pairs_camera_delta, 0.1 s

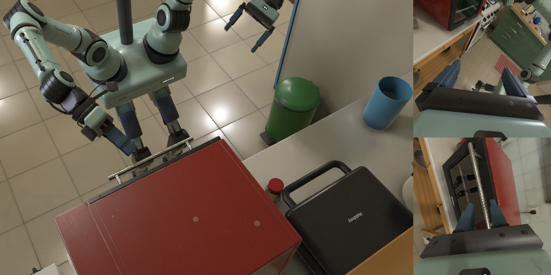R -191 28 974, 74 66 13, 26 -11 -96, 36. L 105 -304 1199, -64 77 8, -77 -64 2, 94. Camera 1072, 3 -58 -81

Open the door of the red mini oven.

R: position x=+12 y=+26 z=+0 rotation rx=-4.7 ry=-0.7 rz=-2.3 | L: position x=+0 y=+0 z=+0
